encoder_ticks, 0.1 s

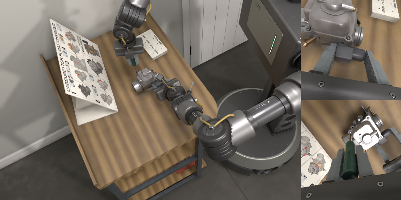R joints 117 8 -127 77 -63 33 80, 610 -145 966, 0 0 -100, -98 21 0, 20. L joints 85 17 -118 100 -6 -10 -94, 523 -86 834, 19 -79 -57, -97 -24 0, 50. Torso joints 672. Base. Camera 623 654 1989, -3 -50 -86, -96 26 -12
3377,2143,597,2925,1332,2425,2959,20,3019,2237,700,3180,1985,1938,976,50,672,0,0,2048

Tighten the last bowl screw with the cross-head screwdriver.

3384,2142,585,2938,1348,2428,2611,10,3019,2238,700,3181,1985,1936,974,41,672,0,0,2048
